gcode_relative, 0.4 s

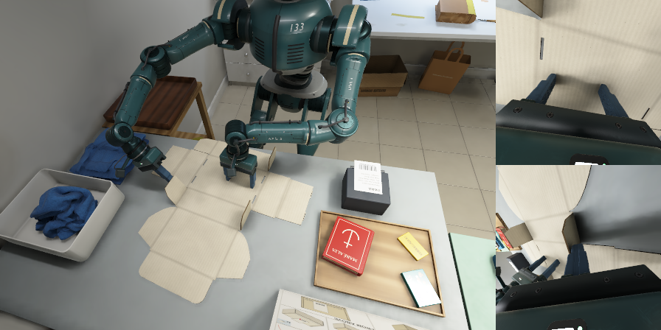R 614 -193 59, 0 56 -83, 2 -83 -56, 0. L 508 9 16, 12 0 -99, 2 -100 0, 81. Base. Camera 914 293 734, -52 -32 -79, -42 91 -9

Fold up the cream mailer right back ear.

T1 G91 G1 X-1.6 Y52.3 Z-13.3 A-20.6 B-0.6 C0.1 S0.3
T2 G91 G1 X0.0 Y0.0 Z0.0 A0.0 B0.0 C0.0 S80.4
